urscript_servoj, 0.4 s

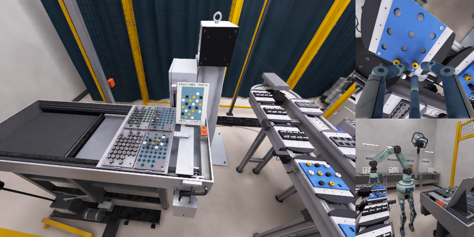R joints 73 29 100 7 50 -74, 140 -486 67, 0 0 -100, 100 -8 0, 29, tips 0 -23 146, 20 11 146, -20 11 147. Torso joints 302. Base. Camera 54 212 626, 75 1 -66, 2 -100 0
servoj([1.2806, 0.5089, 1.7439, 0.1266, 0.8662, -1.2860])
rq_move(202)
set_thumb([0.000, -0.023, 0.146])
set_index([0.020, 0.011, 0.146])
set_middle([-0.020, 0.011, 0.147])
set_torso([0.302])
set_base([0.000, 0.000, 0.0000])

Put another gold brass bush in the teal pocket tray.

servoj([1.2751, 0.5377, 1.7580, 0.1310, 0.8224, -1.2874])
